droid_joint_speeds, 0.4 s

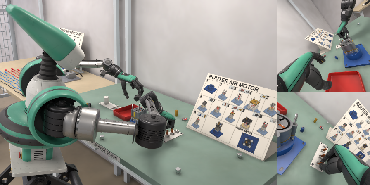R joints 89 27 -90 98 49 -69 63, 549 14 41, 0 -1 -100, 96 27 0, 0, tips 15 38 125, 16 54 126, 6 43 74, -10 40 66, -22 39 59. L joints 82 85 -78 100 129 -42 -52, 530 327 123, 24 -24 -94, -64 69 -34, 68, tips 15 -5 125, 24 -88 126, 6 -88 126, -10 -40 66, -21 -39 59. Torso joints 231. Base. Camera -81 -1155 722, 37 86 -34, 92 -39 1

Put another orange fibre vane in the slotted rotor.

[0.10, 0.01, 0.03, 0.02, 0.11, -0.06, -0.03, 1.00, 0.002, 0.011, -0.004, 0.002, -0.013, -0.004, 0.000, 0.000, -0.008, 0.000, -0.002, -0.005, 0.002, 0.000, -0.008, 0.00, 0.00, 0.00, 0.00, 0.00, 0.00, 0.00, 0.29, 0.000, 0.000, 0.000, 0.000, 0.000, 0.000, 0.000, 0.000, 0.000, 0.000, 0.000, 0.000, 0.000, 0.000, 0.000, 0.000, 0.000, 0.000, 0.000]
